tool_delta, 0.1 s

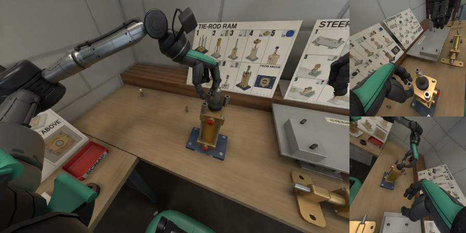R 316 135 175, 0 100 1, -73 -1 69, 26, tips 14 26 124, 24 67 125, 6 67 125, -10 40 66, -21 39 59. L 88 212 306, 17 94 -30, -89 1 -46, 17, tips 15 -31 124, 24 -63 126, 6 -63 125, -10 -40 66, -21 -39 60. Base. Head 24 36. Camera 1256, -5 71 71, 100 7 0

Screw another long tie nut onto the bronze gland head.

R500500500t500500500r500499500l500500500 L501500501513500464495t500496500i500504500m500503500r500500500l500500500 B500500500
